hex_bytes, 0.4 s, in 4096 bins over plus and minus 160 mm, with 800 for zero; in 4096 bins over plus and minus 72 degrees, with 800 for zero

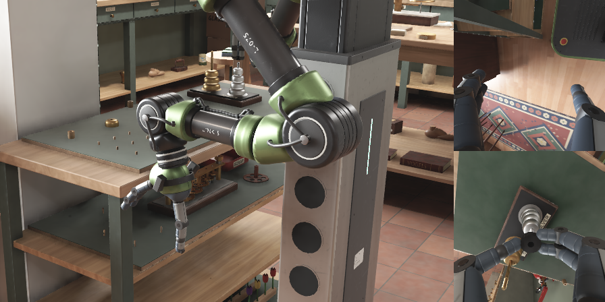R 49 410 2220, -1 100 -1, -8 -1 -100, 20, tips 0 -19 129, 12 18 131, -12 19 130. L -131 573 1267, -31 92 23, 74 39 -55, 126, tips 0 75 145, 12 -74 147, -12 -74 147. Base. Camera 565, 1 31 95, 100 -3 0

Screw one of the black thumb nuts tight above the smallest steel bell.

807803806800800800F57800800800800800800800800800800800800800800800000800800800800800800800800800800800800
